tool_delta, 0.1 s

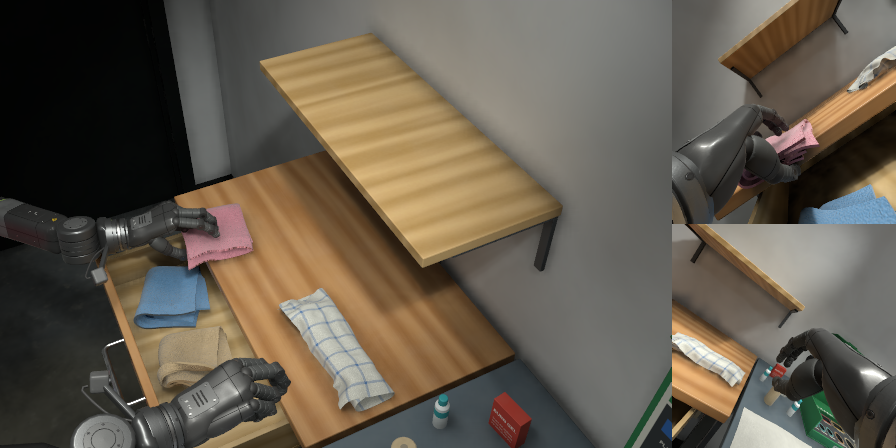R -95 811 553, 56 74 37, 62 -67 40, 22, tips 15 28 124, 23 66 125, 6 66 125, -10 40 66, -21 39 60. L -260 977 1010, 74 64 20, -62 76 -17, 57, tips 15 -10 124, 24 -81 125, 6 -81 126, -10 -40 67, -21 -39 59. Base. Camera 1771, 0 68 73, 100 1 0

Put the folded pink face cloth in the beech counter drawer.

Rt500500500i500500500m500500500r500500500l501500499 L500500498500500500492t500496500i500505500m500506500l500500500
